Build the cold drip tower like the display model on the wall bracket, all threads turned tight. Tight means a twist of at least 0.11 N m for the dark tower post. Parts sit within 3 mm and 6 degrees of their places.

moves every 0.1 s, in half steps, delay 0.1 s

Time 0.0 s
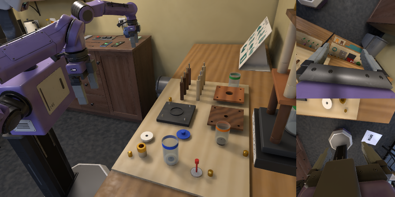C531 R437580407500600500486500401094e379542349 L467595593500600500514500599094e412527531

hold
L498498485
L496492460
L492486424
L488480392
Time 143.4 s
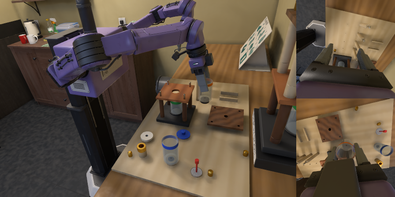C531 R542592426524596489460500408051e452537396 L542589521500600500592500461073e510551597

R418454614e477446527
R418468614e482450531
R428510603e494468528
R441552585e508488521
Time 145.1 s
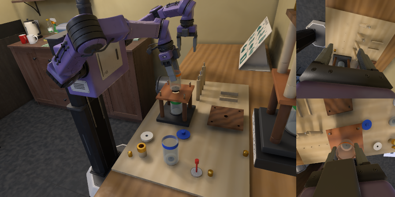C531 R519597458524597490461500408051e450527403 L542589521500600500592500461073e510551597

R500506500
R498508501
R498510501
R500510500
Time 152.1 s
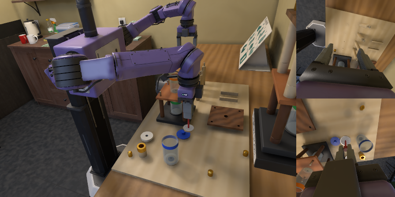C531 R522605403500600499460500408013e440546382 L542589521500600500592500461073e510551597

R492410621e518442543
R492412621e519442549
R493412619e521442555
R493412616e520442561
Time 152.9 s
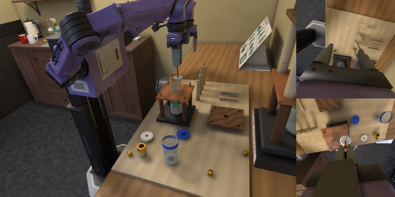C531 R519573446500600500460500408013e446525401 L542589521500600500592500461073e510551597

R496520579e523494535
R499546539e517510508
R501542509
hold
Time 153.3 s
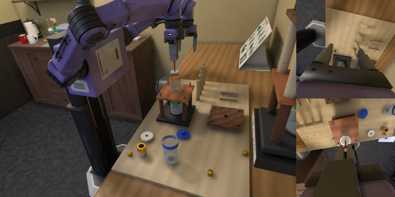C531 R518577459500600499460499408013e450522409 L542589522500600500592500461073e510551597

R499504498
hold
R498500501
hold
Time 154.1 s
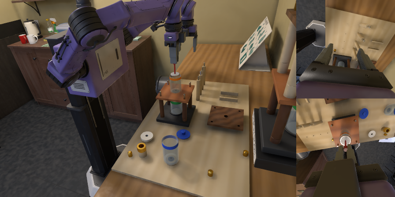C531 R518578458500600500460500408013e451523408 L542589521500600500592500461073e510551597

R500526500
R500536500
R499548498
R500554500e511522488
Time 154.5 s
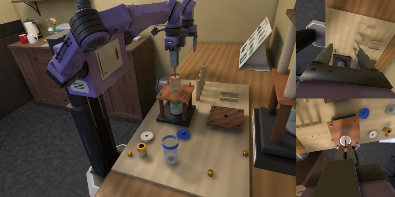C531 R518584459500600500461500408013e451524407 L542589521500600500592500461073e510551597

R500554500e511524488
R500548500e510522489
R499538498e507516493
R500530500
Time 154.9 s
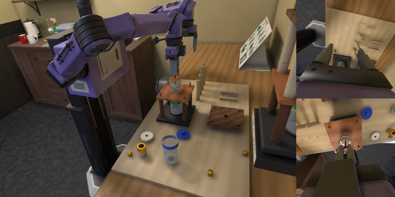C531 R518593458500600500461500408013e453528405 L542589521500600500592500461073e510551597

R498526501
R498526501
hold
R499508498
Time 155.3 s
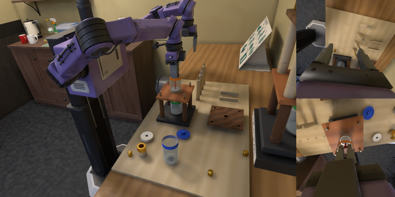C531 R518598459500600500460500408013e454530405 L542589521500600500592500461073e510551597

hold
hold
R500500500500500500510
R500500500500500500503
hold
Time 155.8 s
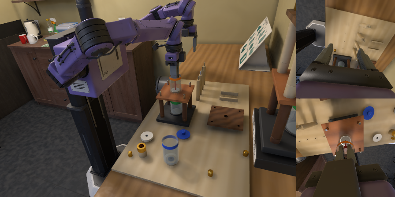C531 R518598458500600500460500408018e454530404 L542589521500600500592500461073e510551597

hold
R500500500
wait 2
R500476500
R498450497
R486426485e472472494
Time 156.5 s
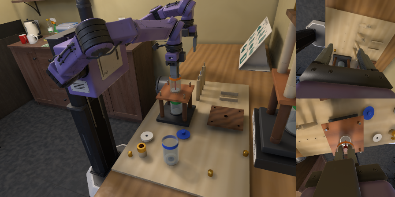C531 R518598458500600500460500408016e454530405 L542589521500600500592500461073e510551597

R466424469e456474476
R441462445e441488448
R423510423e427506426
R413548411e419524414
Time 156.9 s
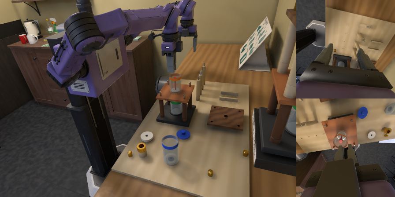C531 R513586454500600500460500408016e447526401 L542589522500600500592500461073e510551597

R410560410e415534414
R409568413e413542420
R412574418e413552427
R421588425e421562436
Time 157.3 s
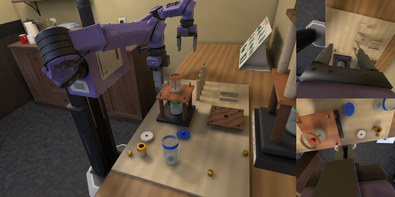C531 R497595438501600500460500408016e432531385 L542589521500600500592500461073e510551597

R431600433e431568447
R444614446e446568456
R454624458e465566468
R468630473e488562477
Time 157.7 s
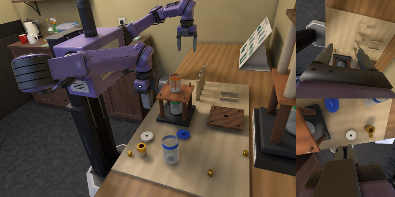C531 R485612425500600500460500408016e419543374 L542589521500600500592500461073e510551597

R479628482e505556485
R490608492e516544492
R496580498
R500546500
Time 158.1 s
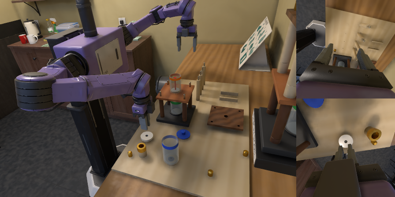C531 R480635421499600500461500408016e418553371 L542589521500600500592500461073e510551597

hold
hold
hold
R500498500500500500540
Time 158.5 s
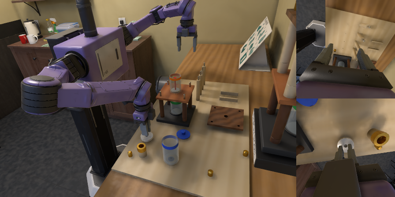C531 R480641421500600500461500408016e420555371 L542589521500600500592500461073e510551597

R500500500500500500540
R500500500500500500540
R500500500500500500522
hold
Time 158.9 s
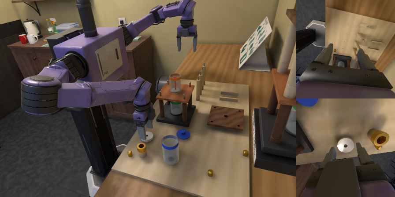C531 R480641421500600500461500408075e420555371 L542589521500600500592500461073e510551597

hold
R500502500
R500512500
R498524501
R498532501
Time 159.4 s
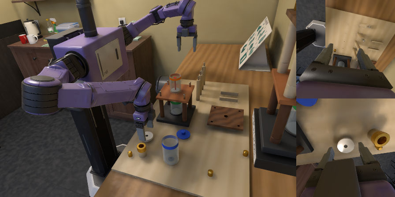C531 R480642421500600500461500408076e420555371 L542589521500600500592500461073e510551597

R498532501
R500520500
hold
hold
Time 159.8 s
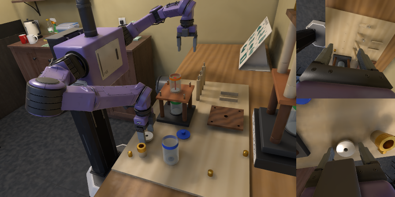C531 R480647421500600500461500408076e422557371 L542589521500600500592500461073e510551597

hold
R500500500502502499475
hold
R500500500500500500500
hold
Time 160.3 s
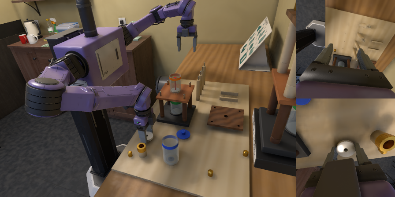C531 R480647421500600501460501408055e422557371 L542589521500600500592500461073e510551597

R500486500
R500462500500500500494
R500428500e473478498
R499392498e465468501
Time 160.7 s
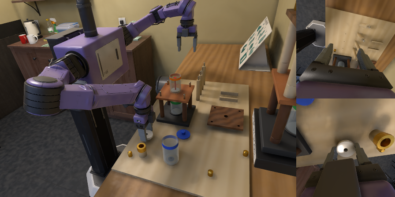C531 R480643421500600500460500408055e421556371 L542589521500600500592500461073e510551597

R500370500e462458503
R502358503e470450509
R511360514e489442516
R526364526e513434525
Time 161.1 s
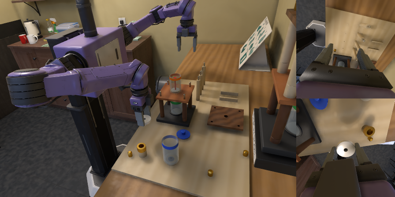C531 R480620421501600500460500408055e415549371 L542589521500600500592500461073e510551597

R544376543e543428537
R562390560e564426549
R576410575e584430561
R587428584e593440569
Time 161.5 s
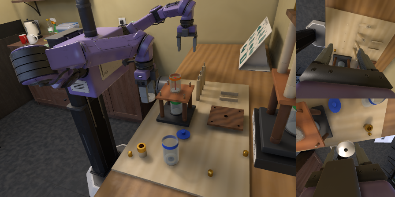C531 R489598429500600500460500408055e420537377 L542589521500600500592500461073e510551597

R593440590e598452575
R594446592e596462584
R595456594e592474588
R594470592e589486591
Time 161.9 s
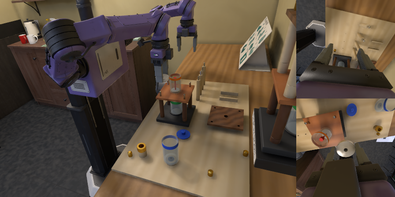C531 R505587445499600500460499408055e438527391 L542589521500600500592500461073e510551597

R579498575e575502573
R552528548e552514540
R525542520e527518513
R507530503
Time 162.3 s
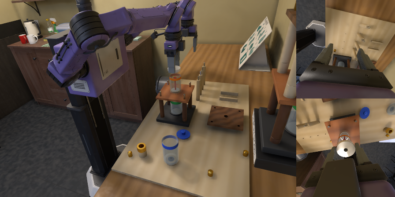C531 R518588458499600500460500408055e451526405 L543589522500600500592500461073e510551597

hold
hold
hold
hold
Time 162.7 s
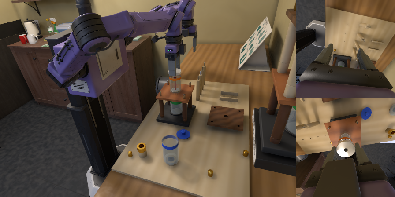C531 R518590458500600500460500408055e453527406 L542589521500600500592500461073e510551597

R500502500
hold
R500502500
R500502500
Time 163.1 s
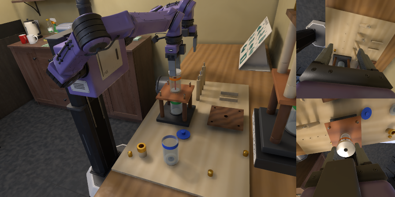C531 R518590458500600500460500408055e453527406 L542589521500600500592500461073e510551597

R500506500
R500508500
R500510500
R498510501
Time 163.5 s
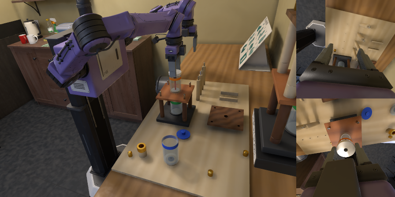C531 R518592458500600500460500408055e453528406 L542589521500600500592500461073e510551597

R498510501
R500510500
hold
R500504500
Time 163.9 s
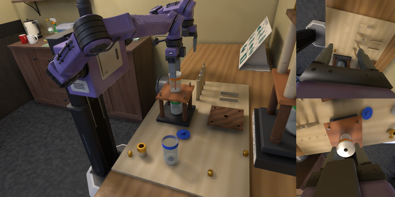C531 R518594459500600500460500408055e453528405 L542589521500600500592500461073e510551597

hold
hold
R499502498500502500515 L505512478500500500469
L511528450
R499500498500500500500 L520546416
